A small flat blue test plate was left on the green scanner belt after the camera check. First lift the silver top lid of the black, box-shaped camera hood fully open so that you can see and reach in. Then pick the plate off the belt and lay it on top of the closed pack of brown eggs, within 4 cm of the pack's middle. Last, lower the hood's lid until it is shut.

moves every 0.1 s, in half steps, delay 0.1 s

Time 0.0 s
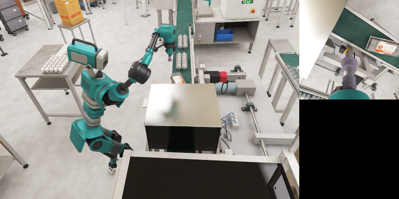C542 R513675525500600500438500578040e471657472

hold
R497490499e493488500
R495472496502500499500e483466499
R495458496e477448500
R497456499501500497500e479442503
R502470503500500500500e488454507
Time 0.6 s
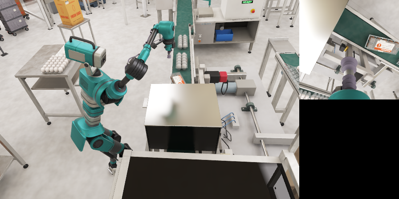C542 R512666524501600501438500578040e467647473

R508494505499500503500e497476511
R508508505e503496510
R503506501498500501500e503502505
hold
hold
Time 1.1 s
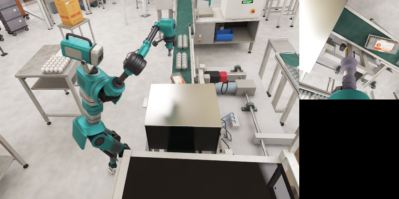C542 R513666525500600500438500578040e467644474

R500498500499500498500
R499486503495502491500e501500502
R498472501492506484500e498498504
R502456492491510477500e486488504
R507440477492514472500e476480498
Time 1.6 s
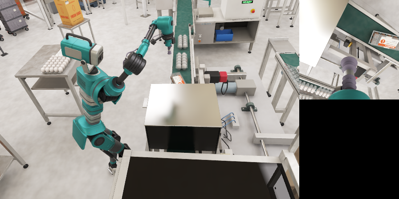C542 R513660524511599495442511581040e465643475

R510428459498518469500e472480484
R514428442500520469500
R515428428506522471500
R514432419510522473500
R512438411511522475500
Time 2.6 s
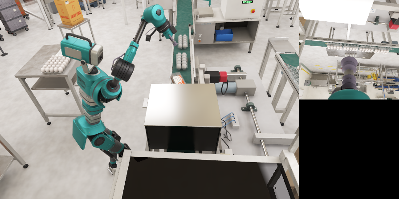C542 R519627481552585497485513598040e452641456

R498474396517518482500
R499480393518518484500
R497486394518518484500
R496492393517516485500
R493498392517516485500
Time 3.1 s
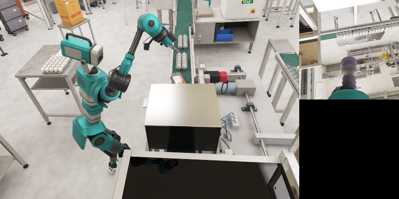C542 R518622452565576502502496600040e449648443

R494504394518516484500
R492510395518516484500
R492518395518516484500
R492522395518516484500
R492526397518514484500
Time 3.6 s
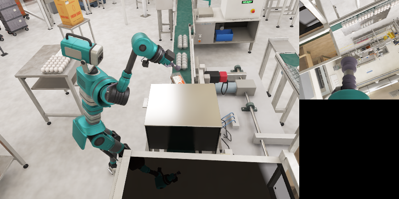C542 R516625425575566505513478597040e447657433

R491532400518514484500
R491534400517516482500
R488538400516518481500
R487540401515518479500
R482538404513520478500
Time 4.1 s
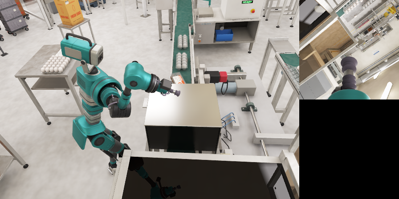C542 R513636394587549503521457588040e448674424

R474536403511522479500
R464534405507526481500
R456532408506528482500
R446530414504530484500
R436530417503532486500
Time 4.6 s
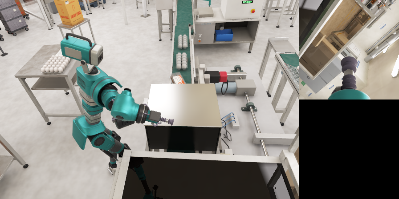C542 R502645369593533485532445577040e450686421

R428530424504532491500
R424532432505534497500
R419536439507534500500
R416542446508534502500
R414548451509534504500
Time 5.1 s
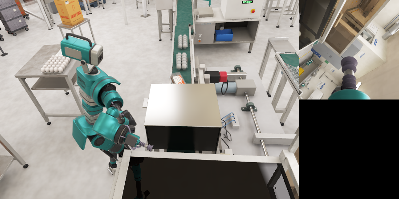C542 R482655350586531459551440561040e450691421

R415554460513534506500
R418558472519532507500
R423560481522530510500
R430562493525530511500
R439560504527528510500
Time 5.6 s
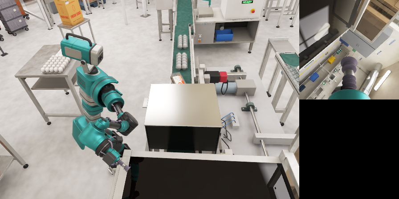C542 R460672343569545443569435533040e452695421

R453558515528524508500
R461556524530522507500
R470552532534522505500
R480550540535520504500
R488544547534516503500
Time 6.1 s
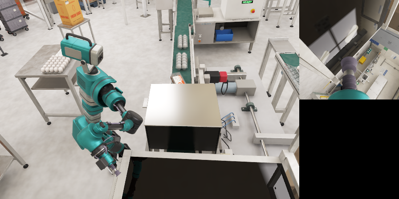C542 R451687351555564446576434499040e459695425

R495538554536514502500
R504534561536514502500
R512530565537512499500e538472536
R516522570537510496500e541452545
R518516573537510496500e535438547
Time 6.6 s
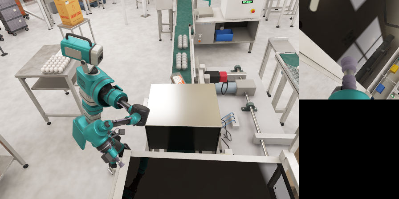C542 R453696367551578464573439469040e469688434

R523510580537508496500e530438550
R526506582539506495500e527444552
R527502584539504495500e520442553
R528498588539502495500e515434559
R528494593539500495500e509436562
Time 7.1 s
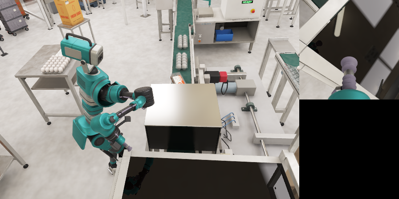C542 R459697387553584487568449448040e475675446

R526492594539498495500e502436562
R525490595539496495500e495438561
R522488599539494495500e487436564
R519488601538490498500e483440564
R514490601537488499500e478444560
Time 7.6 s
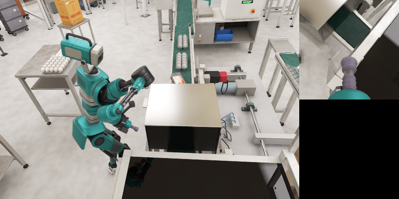C542 R466694416557579522569469434040e474654467

R510496601538486501500e475450559
R505502602536482502500e475458555
R498516602533478504500e485474549
R493532600527476507500e495488543
R489554591522476510500
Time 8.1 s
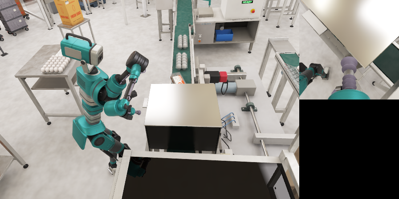C542 R466696441550570551578488439040e469645479

R487568576517478509500
R488568554511484507500
R490554534506490506500
R493530519
hold
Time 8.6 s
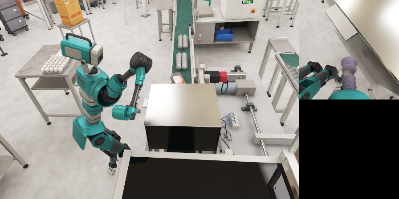C542 R463711457538566565587499451040e473649483

hold
hold
R508510505497496495500
R515520514494490487500
R525530522490486480500
R530536531488484477500
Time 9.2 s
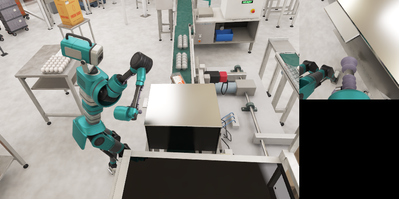C542 R465715459538565565589492455040e474649484

R530530538491488485500
R526518543496494493500
R518500534498500497500
R509482523498502497500
R504466511497504495500
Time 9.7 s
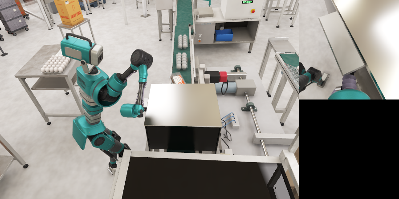C542 R472719469541565564590479462040e473649494

R503450505498506492500e469472533
R506428506496510489500e454466544
R510412508493514485500
R515404510494518483500
R520400509496522481500
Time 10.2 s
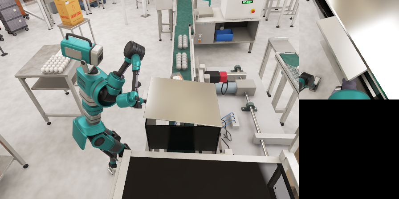C542 R475699470555562556583468454040e462641507

R526400508495524480500
R530402507492524479500
R535406504489522478500
R540408501486520476500e460506550
R545410501483518475500e467508546
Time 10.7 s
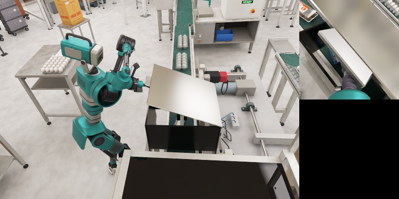C542 R484673471576552538564449442040e449641523

R548414502478516476500e478516541
R555422502475516478500
R561426500474516481500
R569430498481518481500
R575440497490520483500e538532512
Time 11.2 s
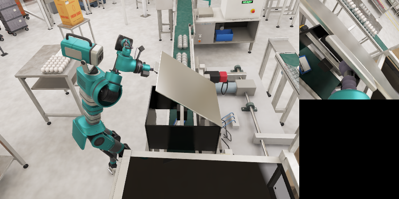C542 R499651471590542515543427447040e448646532

R581446495497520483500e545534508
R589454493501520483500
R593462491502518485500
R593468488501516486500
R598476488499514487500
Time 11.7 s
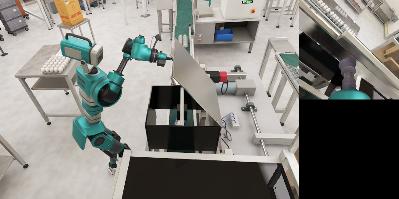C542 R523638469596529499523422442040e460653531

R600484488500512488500
R600490488500508488500
R599494487499506487500
R598500488499506487500
R596506489499504487500
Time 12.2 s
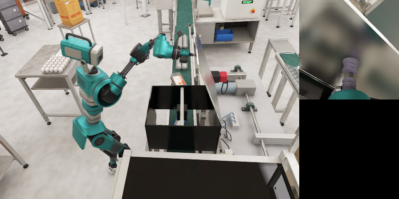C542 R550635466598518491509420441040e472659523

R592510489497502488500
R583512490498502489500
R571516490498502492500
R560516492498500492500
R550514493498500492500
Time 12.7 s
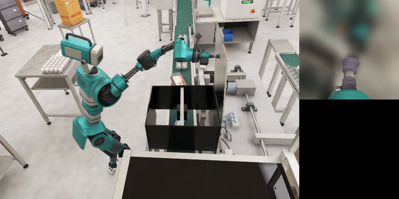C542 R571638464599509490501419442040e480665513

R541512494499500494500
R532510495
R526510496498498497500
R520508498
R515506498
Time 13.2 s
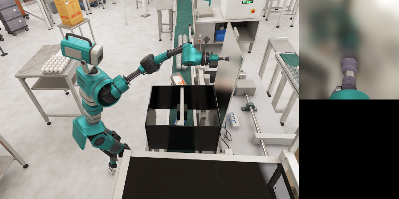C542 R580641463599505490499418443040e484668507

R511502498
hold
hold
hold
R478502502e489490525
R451502499502500499500
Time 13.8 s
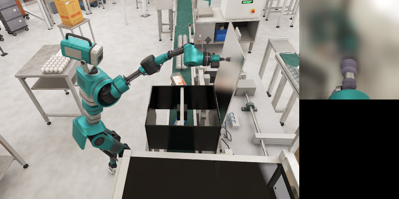C542 R580641463599505490499418443040e483667508

R434502479505496492500
R426508451508494486500
R432522429511494479500
R442536423514496473500
R449550428514500468500
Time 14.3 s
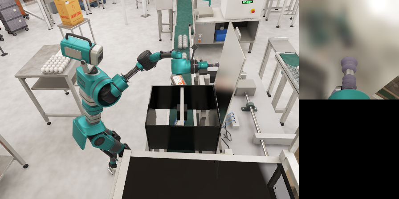C542 R562645452600492494490423437040e480664512

R454562432513508467500
R458570439512516469500
R460572445510522473500
R465572453510526478500e515540502
R471572459513530483500
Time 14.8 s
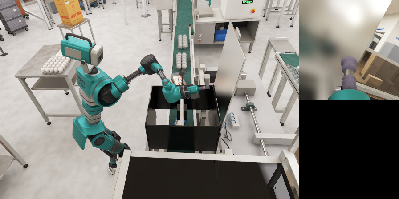C542 R551661436593468481464435433040e484672511

R478566467514532489500
R484558474515532493500
R489548481517532494500
R491540489521532497500
R493530497522532498500
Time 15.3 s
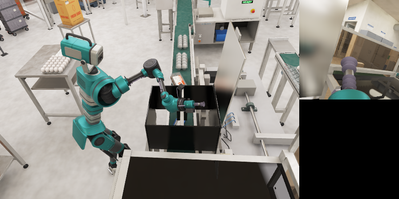C542 R545679427577464448437451440040e485681518

R492524502523530500500
R490518506524528502500
R486514508524528502500
R480512510526528501500
R477510512527526502500
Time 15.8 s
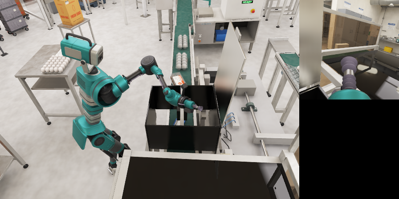C542 R542685428559479422422463450040e480679526

R471510513528526504500
R465512512528526504500
R462516511528524504500
R458520511530524503500
R454522514530522503500
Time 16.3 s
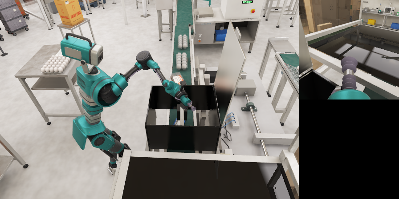C542 R532689431539504408412472461040e473673532

R455526515529522506500
R454530516530522507500
R455534518532520506500
R453540519534518505500
R452544522532516506500
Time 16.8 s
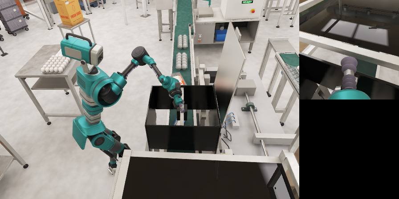C542 R520697436520533408407477472040e467666534

R454548525533516508500
R457552529535516507500
R459554532535514507500
R460558534535512507500
R464562538536510506500
